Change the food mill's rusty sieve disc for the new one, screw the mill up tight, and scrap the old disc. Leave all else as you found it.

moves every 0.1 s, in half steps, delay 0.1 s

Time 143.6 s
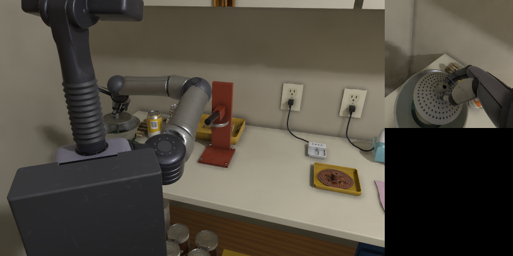C526 R424619538462592514529498596018t513524604i520555605m506554605r491536547e503578479

R500546498t502510497m499493497r500501499e503524505
R499558496
R499566496
R499568496
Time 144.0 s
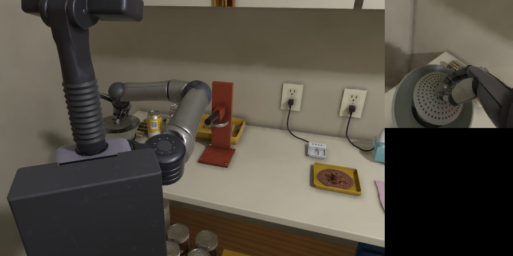C526 R424627538462592514529498596018t514523604i520555605m505554605r491537547e503580480

R497564497
R497556497
R497544497
R499532496
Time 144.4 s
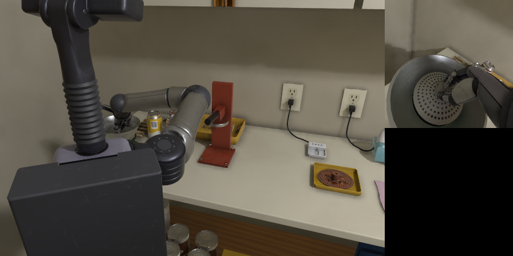C526 R424637538462592514529498596018t514523604i520555605m505554605r491537547e503584481

R499520496
hold
hold
hold
